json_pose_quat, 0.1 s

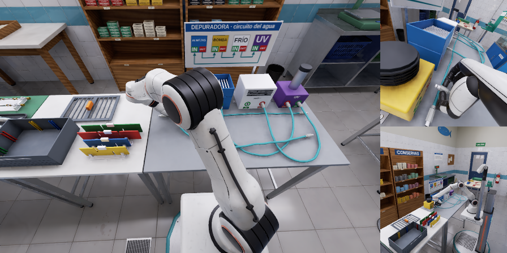R 624 223 36, 30 -1 -96, -2 -100 1, 4, tips 25 48 154, 26 82 156, 9 64 89, -15 61 79, -31 60 72. Base. Head -2 52. Camera 16 155 688, 62 -2 -79, -3 -100 0
{"arm": {"position": [0.624, 0.223, 0.036], "rotation": [0.005, 0.989, -0.010, 0.150], "gripper": 0.004, "thumb": [0.025, 0.048, 0.154], "index": [0.026, 0.082, 0.156], "middle": [0.009, 0.064, 0.089], "ring": [-0.015, 0.061, 0.079], "little": [-0.031, 0.060, 0.072]}, "base": [0.000, 0.000, 0.000], "head": [-0.035, 0.907]}

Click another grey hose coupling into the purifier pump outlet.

{"arm": {"position": [0.625, 0.221, 0.035], "rotation": [0.003, 0.996, -0.037, 0.084], "gripper": 0.000, "thumb": [0.028, 0.060, 0.149], "index": [0.028, 0.072, 0.151], "little": [-0.030, 0.059, 0.072]}, "head": [-0.033, 0.908]}
